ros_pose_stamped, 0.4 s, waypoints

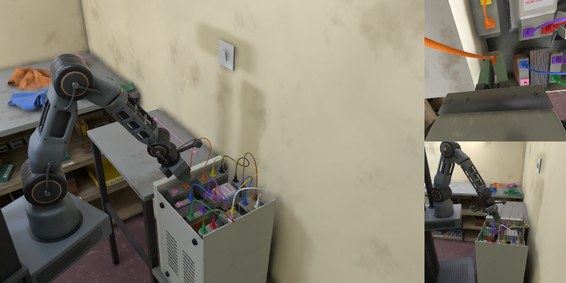R 438 -196 98, 42 -16 -89, -35 -94 0, 9. Camera -425 -899 968, 69 47 -55, 57 -82 1
pose: {position: {x: 0.4377, y: -0.1962, z: 0.0976}, orientation: {x: 0.958, y: -0.172, z: 0.227, w: 0.042}}
gripper: {position: 0.0088}

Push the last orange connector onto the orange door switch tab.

pose: {position: {x: 0.4301, y: -0.1920, z: 0.0839}, orientation: {x: 0.955, y: -0.171, z: 0.238, w: 0.042}}
gripper: {position: 0.0079}
